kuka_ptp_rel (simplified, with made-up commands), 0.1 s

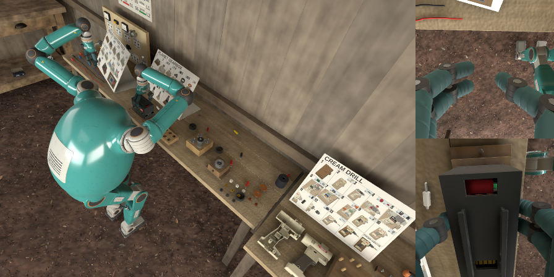R joints 129 26 -68 102 102 -95 -73, 352 106 104, -1 1 -100, -100 1 1, 63, tips 0 -41 145, 12 38 146, -12 38 147. L joints 115 138 -55 118 -56 113 -75, 257 466 237, 0 0 -100, -4 -100 0, 23, tips 0 20 146, 12 -19 147, -12 -20 147. Torso joints 355. Base. Camera -307 -892 1075, 56 40 -73, 68 -73 11

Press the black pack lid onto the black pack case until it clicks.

R: PTP_REL {A1 -0.17, A2 -0.03, A3 -0.12, A4 0.09, A5 -0.19, A6 0.12, A7 0.03}
R: GRIP(48.3)
L: GRIP(23.0)
